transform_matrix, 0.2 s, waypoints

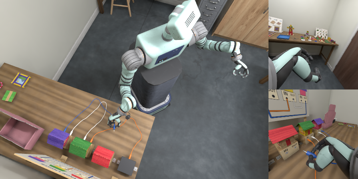R 331 -505 115, 60 -31 -73, -48 -88 -2, 3, tips 15 26 91, 16 44 92, 5 38 52. L 421 378 200, 60 -60 -53, -71 -71 1, 17, tips 14 -19 90, 14 -60 92, 5 -37 63. Base. Camera 561 -477 1210, -34 18 -92, 45 89 0
right matrix: 0.637 -0.480 0.603 0.331 -0.362 -0.877 -0.315 -0.505 0.680 -0.018 -0.733 0.115; gripper: 0.003; thumb: 0.015 0.026 0.091; index: 0.016 0.044 0.092; middle: 0.005 0.038 0.052
left matrix: 0.378 -0.708 0.597 0.421 -0.370 -0.706 -0.604 0.378 0.849 0.007 -0.529 0.200; gripper: 0.017; thumb: 0.014 -0.019 0.090; index: 0.014 -0.060 0.092; middle: 0.005 -0.037 0.063
base: 0.000 0.000 0.000

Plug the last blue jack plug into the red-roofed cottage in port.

right matrix: 0.637 -0.480 0.604 0.331 -0.363 -0.877 -0.314 -0.505 0.680 -0.019 -0.733 0.115; gripper: 0.000; thumb: 0.015 0.035 0.086; index: 0.019 0.033 0.084; middle: 0.005 0.039 0.052
left matrix: 0.379 -0.704 0.601 0.420 -0.368 -0.711 -0.600 0.377 0.849 0.006 -0.529 0.201; thumb: 0.014 -0.018 0.091; index: 0.014 -0.060 0.091; middle: 0.005 -0.037 0.064
base: 0.001 0.001 -0.001
